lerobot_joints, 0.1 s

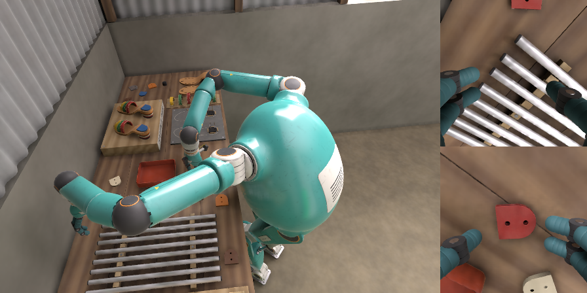R joints 121 12 -89 97 -88 75 120, 320 150 38, 1 0 -100, -99 17 -1, 62, tips 0 -41 140, 12 38 141, -12 38 140. L joints 97 108 -87 89 -74 77 -103, 436 562 108, -1 1 -100, -26 -97 -1, 67, tips 0 42 145, 12 -42 146, -12 -42 146. Torso joints 403. Base. Camera -232 679 956, 43 -56 -71, -82 -57 -4
{"right_j1.pos": 121.3, "right_j2.pos": 12.4, "right_j3.pos": -88.9, "right_j4.pos": 97.3, "right_j5.pos": -87.9, "right_j6.pos": 74.6, "right_j7.pos": 119.5, "right_grip.pos": 49, "right_thumb_x.pos": 0.0, "right_thumb_y.pos": -40.5, "right_thumb_z.pos": 140.3, "right_index_x.pos": 11.5, "right_index_y.pos": 38.4, "right_index_z.pos": 140.5, "right_middle_x.pos": -11.5, "right_middle_y.pos": 38.4, "right_middle_z.pos": 140.1, "left_j1.pos": 97.2, "left_j2.pos": 107.5, "left_j3.pos": -86.6, "left_j4.pos": 89.3, "left_j5.pos": -74.2, "left_j6.pos": 76.9, "left_j7.pos": -102.6, "left_grip.pos": 53, "left_thumb_x.pos": 0.0, "left_thumb_y.pos": 42.2, "left_thumb_z.pos": 144.6, "left_index_x.pos": 11.5, "left_index_y.pos": -42.2, "left_index_z.pos": 146.2, "left_middle_x.pos": -11.5, "left_middle_y.pos": -42.3, "left_middle_z.pos": 146.2, "t1.pos": 403.4, "forward.pos": 0.0, "left.pos": 0.0, "turn_left.pos": 0.0}

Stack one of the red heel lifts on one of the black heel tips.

{"right_j1.pos": 119.4, "right_j2.pos": 10.9, "right_j3.pos": -91.5, "right_j4.pos": 97.0, "right_j5.pos": -91.3, "right_j6.pos": 72.7, "right_j7.pos": 121.0, "right_grip.pos": 44, "right_thumb_x.pos": 0.0, "right_thumb_y.pos": -37.5, "right_thumb_z.pos": 134.3, "right_index_x.pos": 11.5, "right_index_y.pos": 34.4, "right_index_z.pos": 133.5, "right_middle_x.pos": -11.5, "right_middle_y.pos": 34.4, "right_middle_z.pos": 133.1, "left_j1.pos": 97.2, "left_j2.pos": 107.5, "left_j3.pos": -86.6, "left_j4.pos": 89.3, "left_j5.pos": -74.2, "left_j6.pos": 76.8, "left_j7.pos": -102.6, "left_grip.pos": 47, "left_thumb_x.pos": 0.0, "left_thumb_y.pos": 36.2, "left_thumb_z.pos": 143.6, "left_index_x.pos": 11.5, "left_index_y.pos": -37.2, "left_index_z.pos": 146.2, "left_middle_x.pos": -11.5, "left_middle_y.pos": -37.3, "left_middle_z.pos": 146.2, "t1.pos": 403.4, "forward.pos": -0.3, "left.pos": 0.1, "turn_left.pos": 0.0}
